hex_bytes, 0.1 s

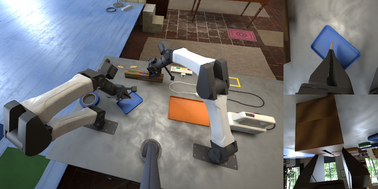R 61 594 542, -69 72 13, -17 1 -99, 40. L -69 555 345, 39 90 20, -28 33 -90, 3. Camera 632, 0 84 55, 100 0 0

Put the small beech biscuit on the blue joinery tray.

8008008008008008009A57E58238518087E47D6FFF
